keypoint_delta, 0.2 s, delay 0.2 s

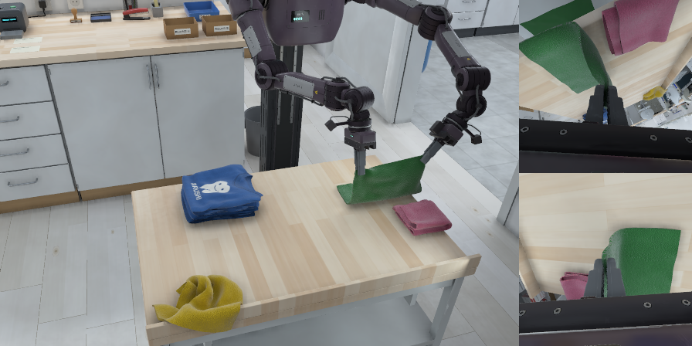R 307 784 1165, 9 95 -31, -26 33 91, 4. L 511 778 1222, -61 72 -33, -1 -43 -90, 5. Base. Camera 1713, 1 56 83, 100 -2 0

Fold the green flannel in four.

R503508489499503505501500497 L502507488503501496505505504 B500500500
